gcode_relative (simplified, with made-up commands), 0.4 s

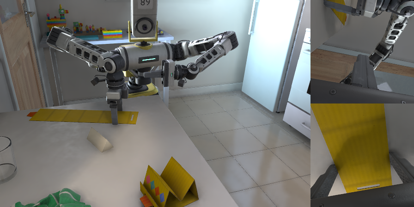R 435 -284 12, 0 0 -100, -88 48 0, 98. L 336 -113 119, -20 -98 0, -1 1 100, 0. Base. Camera 1303 -542 507, -80 39 -45, 44 90 1

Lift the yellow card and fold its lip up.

T1 G91 G1 X0.2 Y2.0 Z69.8 A0.0 B-0.3 C1.7 S91.3
